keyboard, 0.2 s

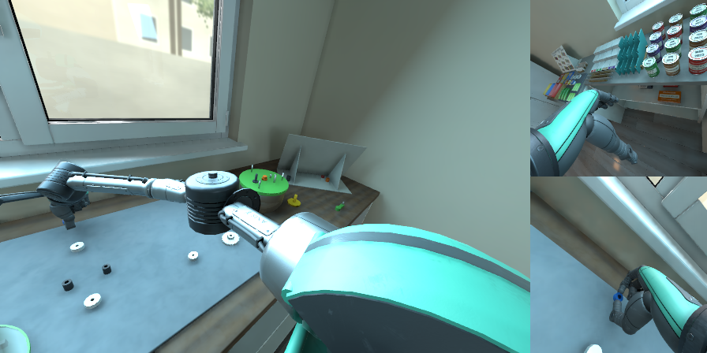R -477 442 421, -4 100 6, -75 -7 66, 5, tips 18 32 106, 18 60 108, 6 45 64, -10 41 58, -22 41 53. L -479 267 -300, 0 100 0, 100 0 -3, 96, tips 15 12 123, 21 -106 124, 4 -106 125, -13 -107 122, -28 -104 102. Base. Head -59 20. Camera 480, 8 44 89, 99 -17 0

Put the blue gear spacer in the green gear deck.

R> x5
